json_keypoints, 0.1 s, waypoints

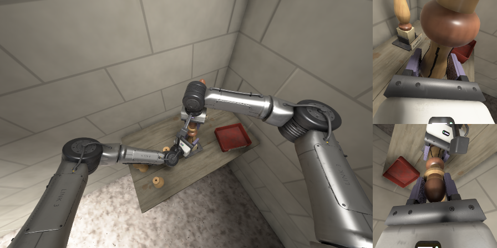R 523 -55 1021, 0 0 -100, 27 96 0, 40. L 528 -59 867, 67 -72 -18, -73 -69 0, 55. Base. Head -4 58. Camera 228 -5 1495, 53 -4 -85, -7 -100 0
{"right": {"points": [523.2, -55.0, 1141.0, 515.2, -84.3, 1021.1, 531.6, -26.5, 1020.9]}, "left": {"points": [447.5, 26.9, 888.0, 501.3, -84.7, 867.0, 555.7, -33.5, 867.0]}, "base": [0.0, 0.0, 0.000], "head": [-0.070, 1.012]}

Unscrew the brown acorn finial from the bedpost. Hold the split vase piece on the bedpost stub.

{"right": {"points": [525.0, -54.1, 1140.8, 525.2, -79.5, 1020.9, 524.5, -29.4, 1020.7]}, "left": {"points": [448.0, 27.2, 888.4, 505.7, -80.8, 867.2, 552.7, -36.2, 866.9]}, "base": [0.0, 0.2, 0.000], "head": [-0.065, 1.011]}
